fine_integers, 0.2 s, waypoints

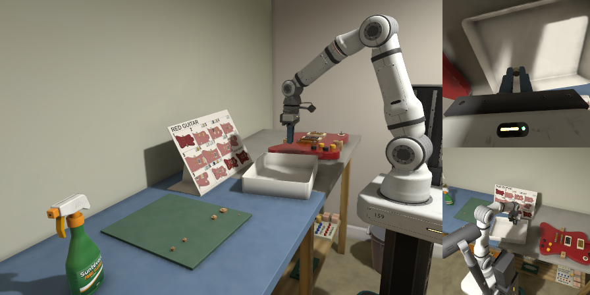R 39 -453 167, 1 -3 -100, 97 25 0, 12. Base. Camera 1174 203 501, -70 -66 -26, -68 74 -5
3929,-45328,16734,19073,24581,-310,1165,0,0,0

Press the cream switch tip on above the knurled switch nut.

-2812,-46340,16017,18345,25134,-340,671,2,-11,-3
